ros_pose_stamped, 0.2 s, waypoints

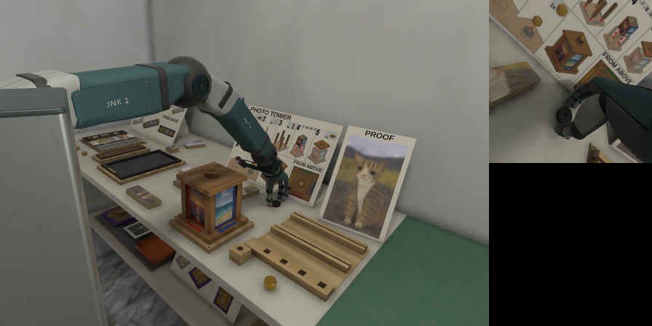R 340 -677 15, 0 0 -100, 36 -93 0, 47, tips 15 16 124, 21 78 125, 4 78 125. Base. Camera -406 -129 535, 80 -45 -39, -47 -88 5
pose: {position: {x: 0.3404, y: -0.6770, z: 0.0154}, orientation: {x: -0.983, y: -0.185, z: 0.001, w: 0.001}}
gripper: {position: 0.0466}
thumb: {thumb_x: 0.0152, thumb_y: 0.0162, thumb_z: 0.1242}
index: {index_x: 0.0211, index_y: 0.0775, index_z: 0.1254}
middle: {middle_x: 0.0040, middle_y: 0.0780, middle_z: 0.1253}
base: {forward: 0.0000, left: 0.0000, turn_left: 0.000}

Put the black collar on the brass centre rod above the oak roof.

pose: {position: {x: 0.3403, y: -0.6770, z: 0.0102}, orientation: {x: -0.982, y: -0.186, z: -0.001, w: 0.001}}
gripper: {position: 0.0472}
thumb: {thumb_x: 0.0153, thumb_y: 0.0154, thumb_z: 0.1248}
index: {index_x: 0.0209, index_y: 0.0781, index_z: 0.1254}
middle: {middle_x: 0.0039, middle_y: 0.0775, middle_z: 0.1260}
